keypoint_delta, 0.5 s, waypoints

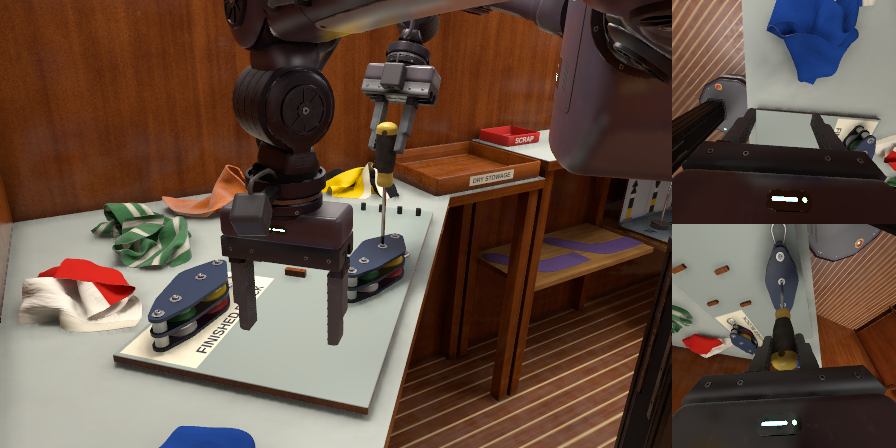R 81 176 780, -23 89 -40, 87 1 -49, 32. L -43 270 420, 0 100 0, -96 0 28, 79. Base. Camera 416, 0 37 93, 100 0 0

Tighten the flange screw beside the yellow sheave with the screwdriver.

R480486524585500460534500513 L500500501500500498500499497 B500500500
